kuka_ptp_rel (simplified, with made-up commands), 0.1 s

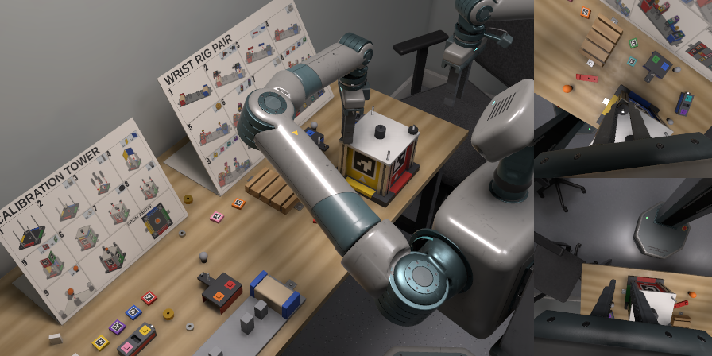R joints 136 68 -106 133 120 -98 58, 382 -340 257, 0 1 -100, -11 99 1, 34. L joints 107 0 -97 87 108 -84 -45, 544 -130 160, 0 0 -100, 77 -64 0, 25. Torso joints 606. Base. Camera -248 848 1275, 53 -46 -71, -68 -73 -3

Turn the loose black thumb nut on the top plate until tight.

L: PTP_REL {A1 -0.84, A2 0.07, A3 1.03, A4 -0.02, A5 -0.88, A6 -0.95, A7 -11.91}
L: GRIP(13.5)
